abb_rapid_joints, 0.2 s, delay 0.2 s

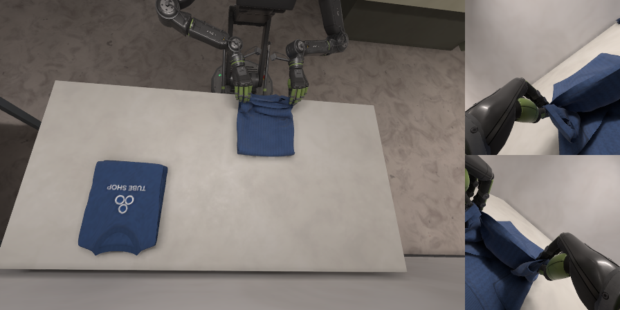R joints 73 44 -98 116 -4 -59 92, 547 -91 896, 53 14 -84, 81 21 55, 1, tips 15 36 125, 20 52 126, 4 52 128, -13 47 122, -27 49 110. L joints 39 31 -58 116 -13 -79 67, 549 119 896, 54 6 -84, -84 -7 -54, 1, tips 15 -38 126, 21 -54 127, 4 -54 127, -13 -47 122, -27 -49 110. Torso joints 384. Base. Camera 1089 -244 1740, -31 10 -95, 1 100 10
T_ROB_R: MoveAbsJ [73.3,44.0,-98.2,116.5,-3.9,-58.8,92.4], vmax, fine, tool0;
T_ROB_R: g_MoveTo 1.2;
T_ROB_R: Set_thumb [14.8,35.9,125.1];
T_ROB_R: Set_index [20.4,52.2,126.2];
T_ROB_R: Set_middle [3.9,51.9,127.8];
T_ROB_R: Set_ring [-13.0,47.3,121.7];
T_ROB_R: Set_little [-27.2,49.0,109.6];
T_ROB_L: MoveAbsJ [39.5,31.5,-58.0,116.2,-13.2,-79.5,67.0], vmax, fine, tool0;
T_ROB_L: g_MoveTo 0.9;
T_ROB_L: Set_thumb [15.3,-37.7,125.7];
T_ROB_L: Set_index [21.0,-53.6,126.6];
T_ROB_L: Set_middle [4.2,-53.6,127.2];
T_ROB_L: Set_ring [-12.7,-46.9,122.0];
T_ROB_L: Set_little [-27.3,-49.2,109.6];
Set_torso [384.3];
Set_base [0.0,0.0,0.0];

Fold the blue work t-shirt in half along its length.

T_ROB_R: MoveAbsJ [71.2,45.4,-98.1,120.2,-8.1,-61.5,93.8], vmax, fine, tool0;
T_ROB_R: g_MoveTo 0.0;
T_ROB_R: Set_thumb [17.0,58.8,116.6];
T_ROB_R: Set_index [19.5,37.3,120.9];
T_ROB_R: Set_middle [4.1,40.6,122.2];
T_ROB_R: Set_ring [-13.0,47.8,121.6];
T_ROB_R: Set_little [-27.1,49.4,109.6];
T_ROB_L: MoveAbsJ [38.1,32.8,-59.8,119.7,-16.3,-81.2,68.7], vmax, fine, tool0;
T_ROB_L: g_MoveTo 0.0;
T_ROB_L: Set_thumb [17.4,-62.9,115.9];
T_ROB_L: Set_index [19.6,-37.9,120.3];
T_ROB_L: Set_middle [4.5,-44.3,122.8];
T_ROB_L: Set_ring [-12.7,-47.6,122.0];
T_ROB_L: Set_little [-27.1,-49.6,109.6];
Set_torso [383.2];
Set_base [-0.2,0.0,0.0];
